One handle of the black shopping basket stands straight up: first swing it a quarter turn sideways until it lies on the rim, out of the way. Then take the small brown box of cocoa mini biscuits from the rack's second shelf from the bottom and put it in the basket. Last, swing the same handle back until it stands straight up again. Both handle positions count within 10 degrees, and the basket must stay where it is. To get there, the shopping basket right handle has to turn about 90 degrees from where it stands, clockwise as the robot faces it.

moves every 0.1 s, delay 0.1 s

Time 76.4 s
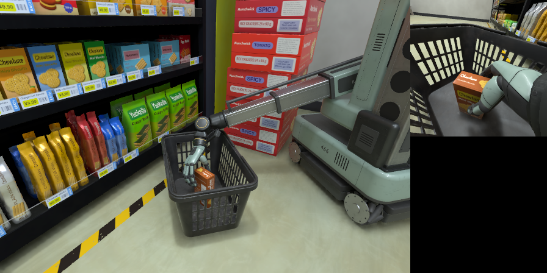C528 R497648437531588464427497432068t515505625i521588626m504588625r487589622e523598478

R496476506500499503500
R495471508500498505500
R493464511499496508500
R492458514498493513500
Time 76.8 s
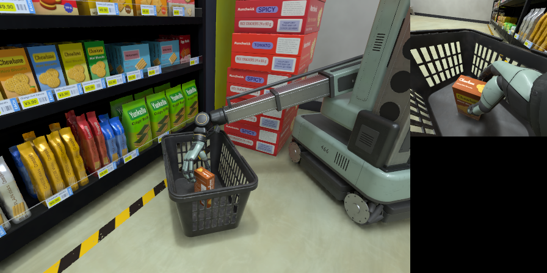C528 R496642439528589465428495431068t515505625i521588626m504588625r487589622e523591479

R491453518498490518500
R490452520498488523500
R490452523499487527500
R489454525499486530500
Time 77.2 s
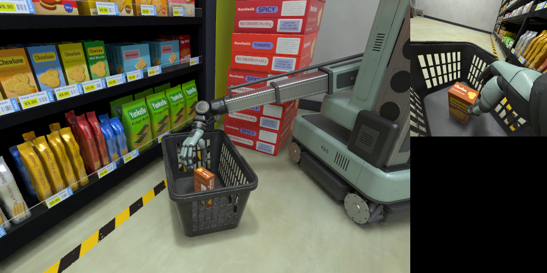C528 R492628444514593465438481424068t515505625i521588626m504588625r487589622e524581486

R488456529499485531500
R486459533500485531500t500501500m500499500r500499500
R483462538501485531500t500502500i500501500
R481466542502484531500t500506500i500498500m500498500r500495500
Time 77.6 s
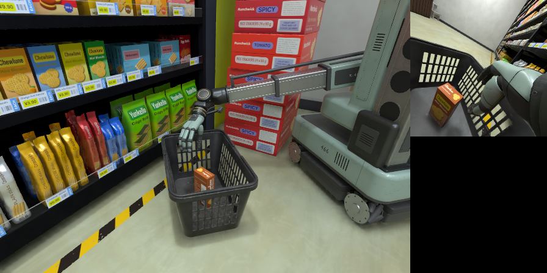C528 R488615453489593466459464416067t515506625i521588626m504588625r487589622e525572495

R478472548504484530500t500502500i500499500m500497500r500497500
R475478552505484530500t499505500i500495500m500494500r500495500
R471488556506484530500t499506500i500493500m500491500r500493500
R467497557507483529500t500510500i500490500m500489500r500490500
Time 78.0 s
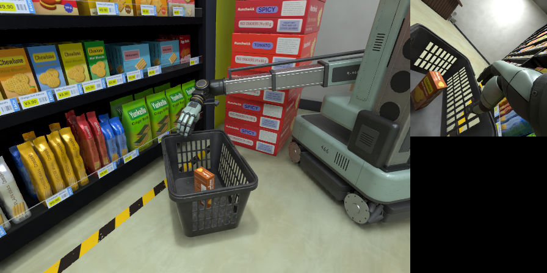C528 R480607467466587466487459410059t515510625i521586626m504583625r487584622e521569509

R464508552508483526500t500510500i500490500m500489500r500489500
R464516544508485522500t500510500i500489500m500495500r500495500
R470521529507487517500t500503500i500494500m500495500r500495500
R478520517506491512500t500503500i500495500r500496500
